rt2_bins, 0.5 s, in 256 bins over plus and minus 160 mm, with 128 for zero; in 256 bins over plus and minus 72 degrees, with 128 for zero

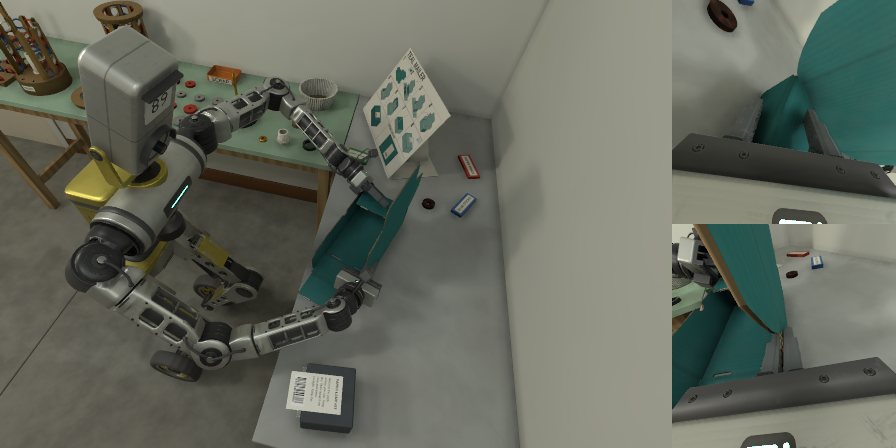R 601 63 54, 28 92 -27, 96 -29 2, 2. L 595 291 72, 85 -34 -39, -1 -76 65, 55. Base. Camera 571 -484 907, -10 61 -79, 97 24 7

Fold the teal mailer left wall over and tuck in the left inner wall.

0 128 128 128 128 128 128 255 122 129 113 127 128 129 127 128 128 128
